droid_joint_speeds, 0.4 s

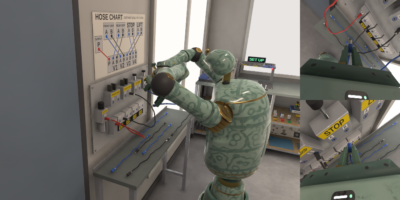R joints 140 10 -112 95 -122 101 -106, 559 -60 347, 60 -27 -76, -42 -91 -1, 12. L joints 142 40 -95 133 -117 110 -89, 402 149 345, 51 7 -86, 51 -83 23, 12. Torso joints 281. Base. Camera -47 1267 773, 38 -87 -32, -91 -41 3

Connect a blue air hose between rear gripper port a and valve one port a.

[-0.02, -0.32, 0.21, -0.37, 0.15, -0.18, -0.39, 1.00, -0.33, 0.71, 0.01, -0.17, -0.12, -0.81, -0.80, 1.00, 0.000, 0.000, 0.000, 0.000]
